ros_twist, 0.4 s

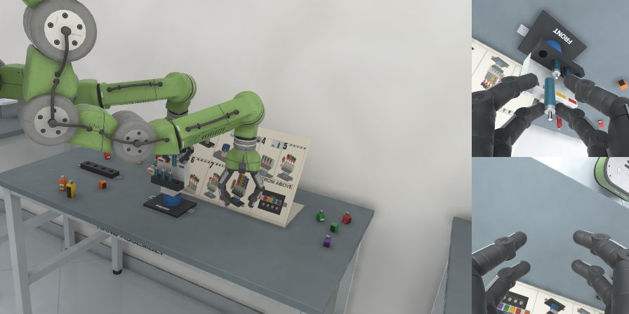R 468 -406 930, 0 0 -100, -49 87 0, 48, tips 19 -32 146, 18 32 147, -18 32 147, -18 -32 146. L 531 -130 967, 29 25 -93, -63 77 1, 26, tips 18 21 147, 18 -21 146, -18 -12 148, -18 12 147. Base. Camera -450 -890 1442, 82 45 -35, 51 -85 9

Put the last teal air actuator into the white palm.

right_twist: {linear: {x: 0.000, y: 0.000, z: 0.000}, angular: {x: 0.00, y: 0.00, z: 0.00}}
right_gripper: {position: 0.048}
right_thumb: {thumb_x: 0.000, thumb_y: 0.000, thumb_z: 0.000}
right_index: {index_x: 0.000, index_y: 0.000, index_z: 0.000}
right_middle: {middle_x: 0.000, middle_y: 0.000, middle_z: 0.000}
right_ring: {ring_x: 0.000, ring_y: 0.000, ring_z: 0.000}
left_twist: {linear: {x: 0.000, y: -0.026, z: -0.092}, angular: {x: 0.00, y: -0.01, z: -0.05}}
left_gripper: {position: 0.026}
left_thumb: {thumb_x: 0.000, thumb_y: 0.000, thumb_z: 0.000}
left_index: {index_x: 0.000, index_y: 0.000, index_z: 0.000}
left_middle: {middle_x: 0.000, middle_y: 0.000, middle_z: 0.000}
left_ring: {ring_x: 0.000, ring_y: 0.000, ring_z: 0.000}
cmd_vel: {linear: {x: 0.000, y: 0.000}, angular: {z: 0.000}}
